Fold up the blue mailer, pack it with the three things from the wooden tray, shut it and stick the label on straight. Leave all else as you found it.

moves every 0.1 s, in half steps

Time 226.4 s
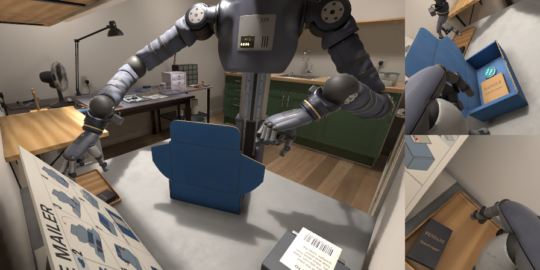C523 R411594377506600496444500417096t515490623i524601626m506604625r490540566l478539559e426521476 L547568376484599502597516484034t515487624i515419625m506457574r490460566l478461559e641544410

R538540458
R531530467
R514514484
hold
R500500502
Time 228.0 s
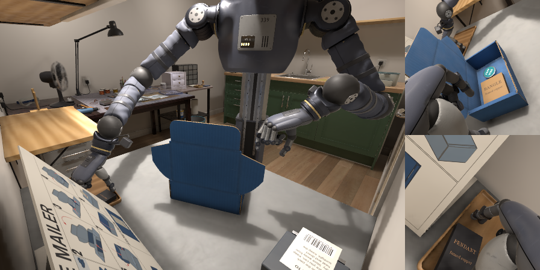C523 R417607370506600496443500418095t515491623i524600626m506602626r490540566l478539559e434530467 L547568376484599502597516484034t515487624i515419625m506457574r490460566l478461559e641544410

Rt500516501i500491499m500489500
Rt500512500i500491499m500488500
Ri500496500m500495500
Rt501507500i500499500m500499499
Rt501517500i500496501m500496500r500500498l501500498
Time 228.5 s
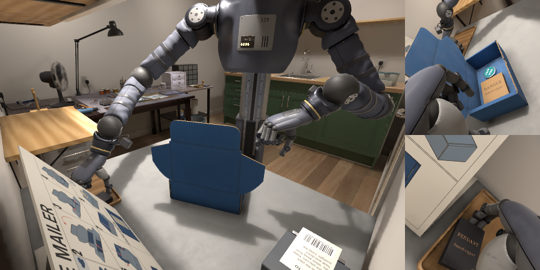C523 R417607370506600496443500418072t515504624i524591625m506591625r490540566l478539559e434530468 L547568376484599502597516484034t515487624i515419625m506457574r490460566l478461559e641544410

Rt501525498i499490500m500491499r500500497
R500500500t501526498i499487501m500488499r500500497l501500497
R500502498i499486500m500487498r500500497
R498504498r500500497l501500498
R498506498m500488499r500500497l501501498
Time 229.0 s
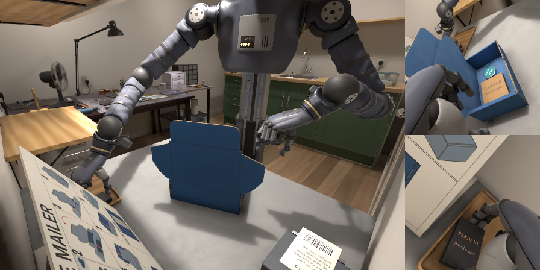C523 R417607370506600496443500418069t515507624i524590625m507591625r490540562l479539556e434531467 L547568376484599502597516484034t515487624i515419625m506457574r490460566l478461559e641544410

Ri499488500r500500497l500500498
Rt502526497l500500498
Rr500501497l500500498
hold
R500496500
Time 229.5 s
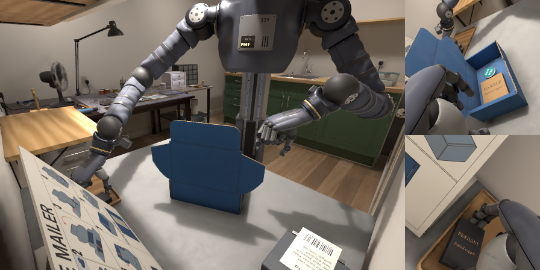C523 R417607370506600496443500418069t515507624i523590625m507591625r490541558l479540552e434531467 L547568376484599502597516484034t515487624i515419625m506457574r490460566l478461559e641544410

R500480500r500501499l500501499e486486505
R495460507
R488442521
R485436534m499488499r500501499l500501499
R484432538
